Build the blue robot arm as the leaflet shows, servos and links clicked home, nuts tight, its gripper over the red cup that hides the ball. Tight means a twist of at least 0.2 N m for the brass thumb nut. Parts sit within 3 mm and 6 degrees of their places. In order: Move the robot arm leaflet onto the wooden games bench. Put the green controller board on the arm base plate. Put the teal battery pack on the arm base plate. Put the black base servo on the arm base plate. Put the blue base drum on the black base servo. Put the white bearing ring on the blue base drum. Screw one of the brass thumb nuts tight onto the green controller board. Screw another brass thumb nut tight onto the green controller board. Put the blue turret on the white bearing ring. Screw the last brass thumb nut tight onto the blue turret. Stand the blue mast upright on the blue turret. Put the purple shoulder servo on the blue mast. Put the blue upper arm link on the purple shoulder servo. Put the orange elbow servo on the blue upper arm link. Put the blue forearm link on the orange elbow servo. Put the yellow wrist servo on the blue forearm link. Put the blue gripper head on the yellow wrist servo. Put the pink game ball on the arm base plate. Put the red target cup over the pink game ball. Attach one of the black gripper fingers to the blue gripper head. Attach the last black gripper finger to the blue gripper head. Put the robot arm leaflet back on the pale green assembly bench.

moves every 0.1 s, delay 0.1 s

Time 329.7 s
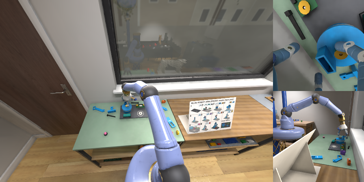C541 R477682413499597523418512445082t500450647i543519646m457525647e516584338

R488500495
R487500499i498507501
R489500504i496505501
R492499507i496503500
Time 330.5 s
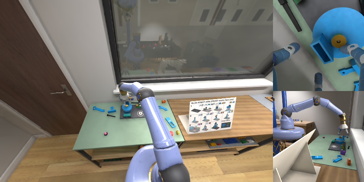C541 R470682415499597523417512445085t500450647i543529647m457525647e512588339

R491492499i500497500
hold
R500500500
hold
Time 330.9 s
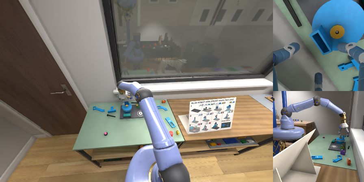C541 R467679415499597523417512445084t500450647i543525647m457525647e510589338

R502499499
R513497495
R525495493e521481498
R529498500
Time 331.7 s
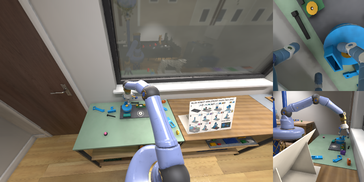C541 R479681417499597523417512445084t500450647i543525647m457525647e519585339

R492503493
R494502490
R496501489i500504500
R494500489
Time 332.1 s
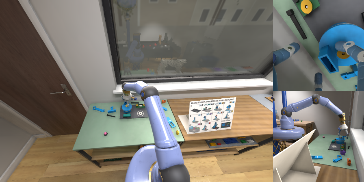C541 R477682414499597523418512445082t500450647i543520647m457525647e517585339

R491500491i501507500
R488499495i501507500
R487499499i498506500
R488500503i496506500
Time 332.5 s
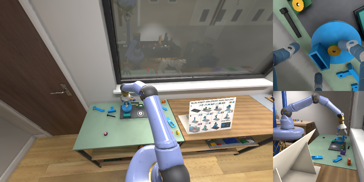C541 R474682411499597523418512444086t500450647i548524647m457525647e516583338

R492500507i494504500
R496500510i495501500
R497499510i497499500
R493496506i499497500
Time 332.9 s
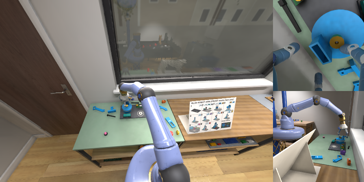C541 R470682414499597523418512445085t500450647i543530646m457525647e513587339

R492492501
R505491495i501496500
R520492493
R527496501
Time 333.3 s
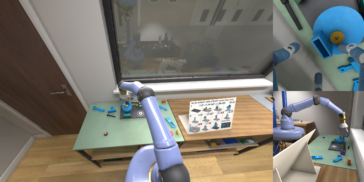C541 R471679414499597523418512445084t500450647i543526647m457525647e513587338

R525502510
R515508511
R504509505
R495506498
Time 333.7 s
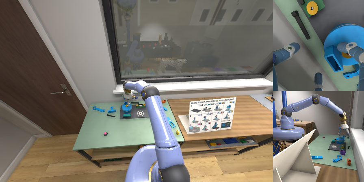C541 R479681417499597523417512445084t500450647i544525647m457525647e518585339

R492503493
R494502490
R495502488i501505500
R494501489i503507501
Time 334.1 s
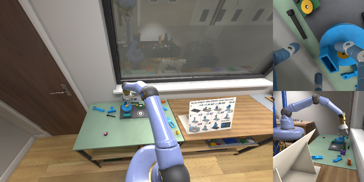C541 R477682414499597523418512445081t500450647i542519646m457525647e517585339

R491501491i503508501
R488500495i502508501
R487500499i499507500
R488499503i496506500
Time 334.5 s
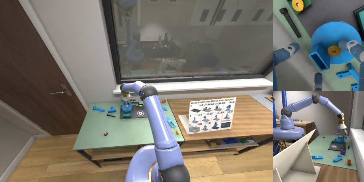C541 R473682411499597523418512445087t500450647i548526647m457525647e516583338

R492499507i496503500
R495500509i496500500
R497499510i498497500
R494496506i498496500
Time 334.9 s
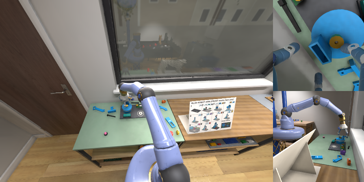C541 R470682414499597523418512445086t500450647i544530647m457525647e513587339

R490493502i498495500
R492495500i500496500
Ri500498500
hold
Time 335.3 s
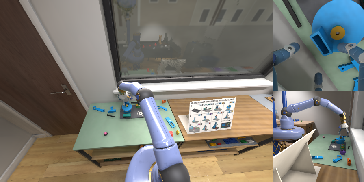C541 R467680415499597523417512445084t500450647i543525647m457525647e511589339

hold
R512496495
R525493492
R529495500
R525502510i502499500
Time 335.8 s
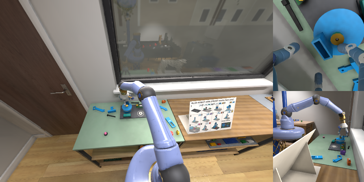C541 R472679414499597523417512445083t500450647i542526647m457525647e515584338

R514508511
R504509506
R496506498
R492503493
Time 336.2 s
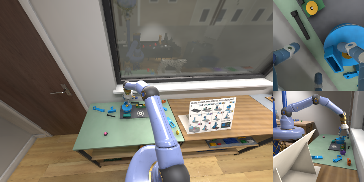C541 R479681417499597523417512445084t500450647i543525647m457525647e518586340

R494502490
R495501489i499504500
R494500489i499505500
R491499491
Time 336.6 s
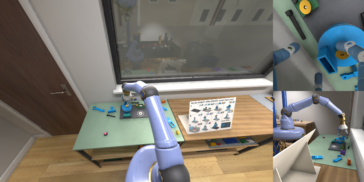C541 R477682414499597523418512445083t500450647i544520647m457525647e517584338

R488499495i499506500
R486499499i498506500
R488500503i495506500
R491500507i494504500
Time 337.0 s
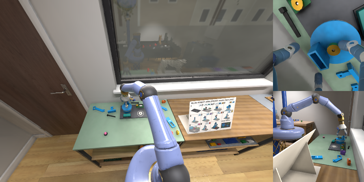C541 R473682411499597523418512444086t500450647i548525647m457525647e515584338

R495500510i495501499
R497498510i496499499
R493496506i497498500
R491492501i498498500
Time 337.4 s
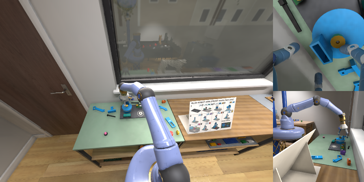C541 R470682415499597523418512445085t500450647i542530646m457525647e513588339

R504491495i501497501
R521492493i503497500
R528497501
R524502510
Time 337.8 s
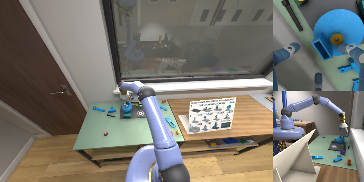C541 R473679414499597523417512445083t500450647i542526646m457525647e515584338

R514507511
R505509505
R496506498
R492504493
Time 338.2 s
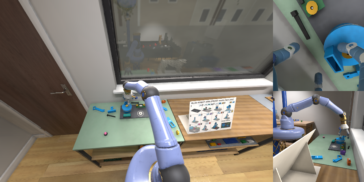C541 R479681417499597523418512445084t500450647i543525646m457525647e518586339

R494502490i500500501
R495501488i501504501
R493501489i502506501
R491500491i502507501
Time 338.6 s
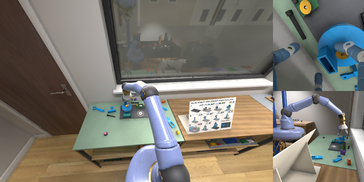C541 R477682414499597523418512445082t500450647i542519646m457525647e517584338

R488499495i502507500
R487500499i499507500
R488500503i496506500
R491500507i495504500
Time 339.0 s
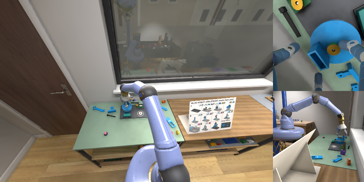C541 R473683411499597523418512445087t500450647i548526647m457525647e515584338

R495500509i495501500
R497499510i497499500
R494496506i498497500
R490493502i498496500
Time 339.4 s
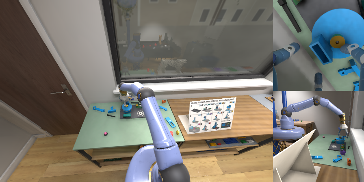C541 R470682415499597523417512445086t500450647i543530647m457525647e513588339

R492494500i500496500
hold
R500500500
hold
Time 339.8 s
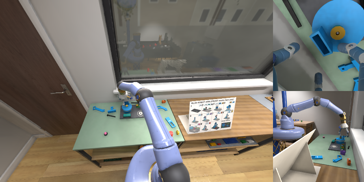C541 R467680415499597523417512445084t500450647i543525647m457525647e511589339

R502499499
R512496495
R524494492
R528496500
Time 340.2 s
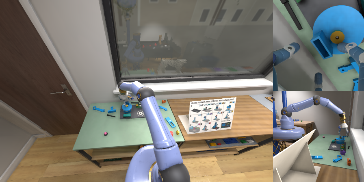C541 R471680414499597523417512445083t500450647i541527647m457525647e512587338

R526502510i503497500
R514507511
R504509506i501500500
R496507499
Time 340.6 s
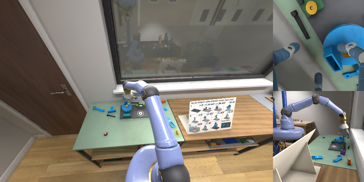C541 R479681417499597523417512445084t500450647i543525647m457525647e518585339

R493503493
R494501489
R495501489i500504500
R493500489i500505500
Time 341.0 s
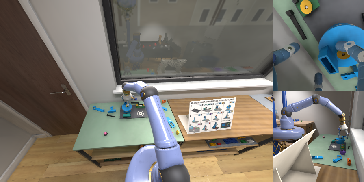C541 R477683414499597523418512445083t500450647i544520647m457525647e517585339

R491500491i500506500
R488499495i500507500
R487499499
R488500503i496506500
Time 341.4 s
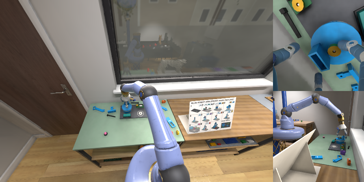C541 R474683411499597523418512444086t500450647i548524646m457525647e515583338

R491500507i494504500
R495500509i495501500
R497498510i496499500
R493494506i499497500
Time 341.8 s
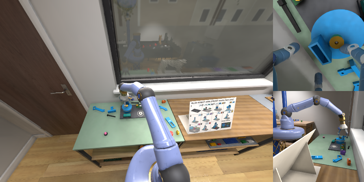C541 R470682414499597523418512445085t500450647i543530646m457525647e513587338

R489489503i499497500
R491491500i501496500
hold
hold
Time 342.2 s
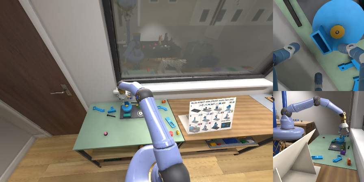C541 R467679415499597523417512445084t500450647i543526646m457525647e511589338

hold
R513498495
R526497492
R529498500
R525503510
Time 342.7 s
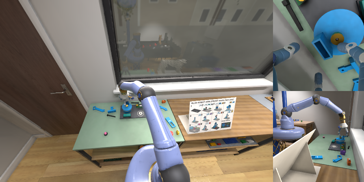C541 R472679414499597523417512445084t500450647i543525646m457525647e514584338

R514508511
R504509506
R496506498
R492503493
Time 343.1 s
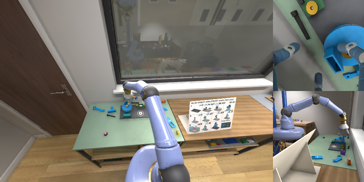C541 R479681417499597523418512445084t500450647i543525646m457525647e518586339

R494501490
R495501488i502505501
R493501489
R491501491i503508501
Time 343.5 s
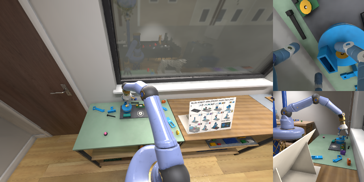C541 R477682414499597523418512445081t500450647i542519646m457525647e517584338

R488500495i502508500
R487500499i499507500
R489500504i496506500
R492499507i496503500
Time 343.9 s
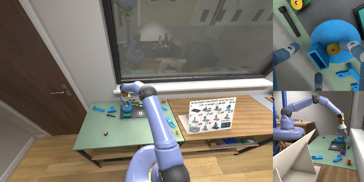C541 R473682411499597523418512445087t500450647i547527647m457525647e514584338

R495499509i495501500
R497499510i497497500
R494497506
R492493501i499495500
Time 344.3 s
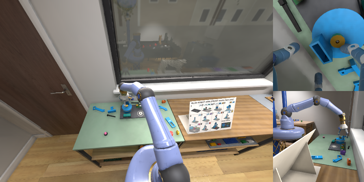C541 R470682415499597523417512445086t500450647i543530647m457525647e512588339

R504491495i500496500
R520491493i501498500
R527496500
R525502510
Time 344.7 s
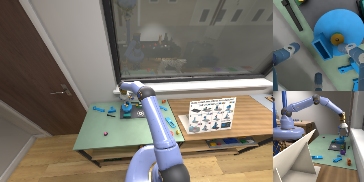C541 R474679414499597523417512445084t500450647i543525647m457525647e516583338

R514508511
R504509505
R496506498
R492503493
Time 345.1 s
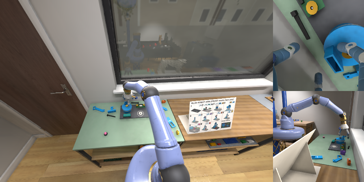C541 R479682417499597523417512445084t500450647i543525647m457525647e517586339

R494502490
R495501489i500504500
R494500489i500505500
R491500491i500506500
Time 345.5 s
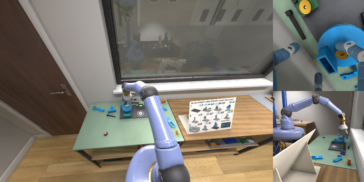C541 R477682414499597523418512445082t500450647i544520647m457525647e517584338

R488499495i500507500
R487499499
R488500503i496506500
R491500507i494504500
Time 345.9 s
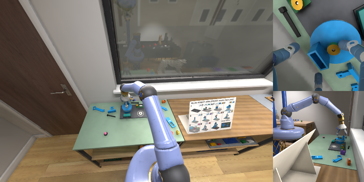C541 R473682411499597523418512444087t500450647i548525647m457525647e514584337

R496500509i495502500
R498499510i496499500
R493496506i497498500
R489493502i497498500
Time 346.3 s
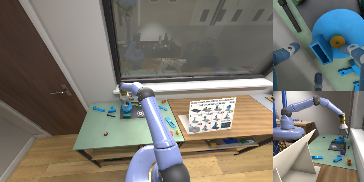C541 R470682415499597523417512445085t500450647i543530647m457525647e512588339

R492495500i500497500
R497498500i502497500
hold
hold
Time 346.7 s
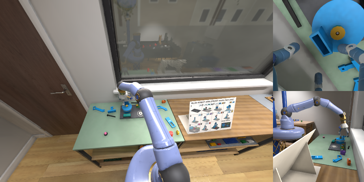C541 R467681415499597523417512445083t500450647i542527647m457525647e510589338

R513496495
R525493492
R528495500
R525502510i501498500
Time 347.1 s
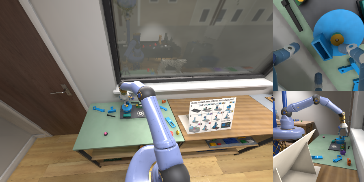C541 R472679413499597523417512445084t500450647i542527647m457525647e514584337

R514508512
R504509506
R496506498
R492503492
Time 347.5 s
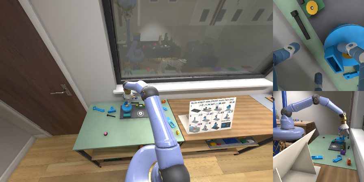C541 R479682417499597523417512445084t500450647i543525647m457525647e518586339

R493502490
R495501489
R494501489i502506501
R491500491i502507501
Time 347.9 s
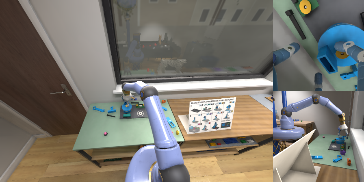C541 R477682414499597523418512445082t500450647i543519646m457525647e516584338

R488500495i502508500
R487500499
R489500503i496506500
R492499507i495503500
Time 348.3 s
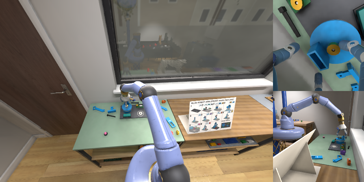C541 R473683411499597523418512445087t500450647i547526647m457525647e514584337

R495500509
R497499510i497499500
R493494506i498497500
R489489503i498496500
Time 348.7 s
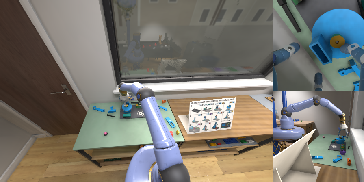C541 R470682415499597523417512445086t500450647i543530647m457525647e512589339

R491491500i500496500
hold
hold
hold
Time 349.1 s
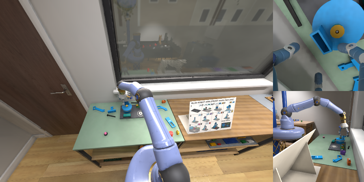C541 R467679415499597523417512445084t500450647i543525647m457525647e510589338

R513498495
R526497492
R530499500
R525504510
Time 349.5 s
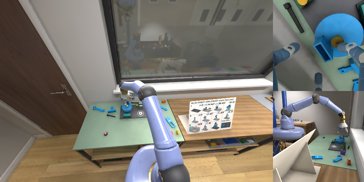C541 R475679414499597523418512445084t500450647i543525647m457525647e516583338

R513508511
R504509505
R496506498
R492503493
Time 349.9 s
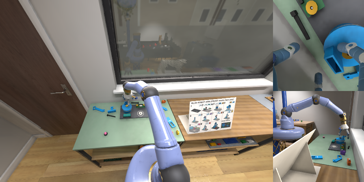C541 R479682417499597523417512445084t500450647i543525647m457525647e518586339

R493501490
R495501489i502505500e502494497
R493501489i503507500
R491501491i504508501
